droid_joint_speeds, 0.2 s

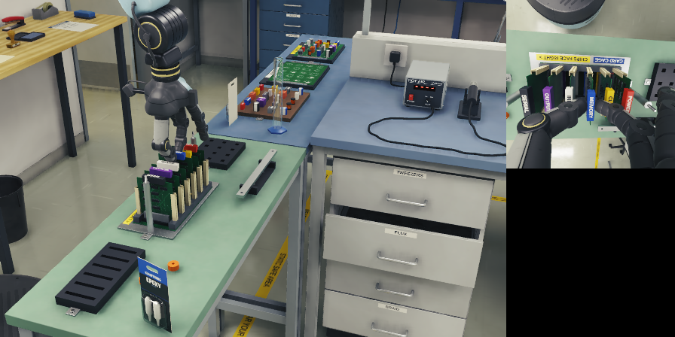R joints 24 29 -9 122 18 29 -97, 533 -265 881, 5 6 -100, 65 76 8, 9, tips 0 -17 174, 30 108 171, 0 15 178, -30 94 177. Torso joints 485. Camera 258 -1472 1470, 32 83 -46, 93 -36 0

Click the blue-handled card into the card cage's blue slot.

[-0.19, -0.05, -0.13, -0.03, 0.02, 0.09, 0.06, 0.90, 0.000, -0.005, 0.001, 0.000, 0.000, 0.000, 0.000, 0.000, 0.000, 0.000, 0.000, 0.000, 0.005]
